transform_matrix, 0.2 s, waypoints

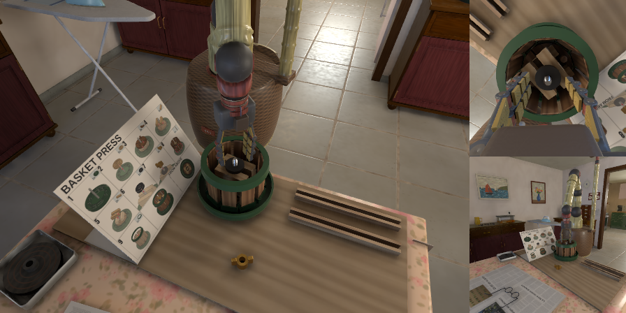R 378 229 960, -1 0 -100, 82 -58 -1, 67. Base. Camera 852 516 1519, -60 -36 -71, -52 86 0
matrix: 0.575 0.818 -0.014 0.378 0.818 -0.575 -0.002 0.229 -0.009 -0.011 -1.000 0.960; gripper: 0.067
base: 0.000 0.000 0.000

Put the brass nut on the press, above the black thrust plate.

matrix: 0.358 0.934 -0.013 0.428 0.934 -0.358 -0.005 0.264 -0.010 -0.011 -1.000 0.992; gripper: 0.045
base: 0.000 -0.001 0.000
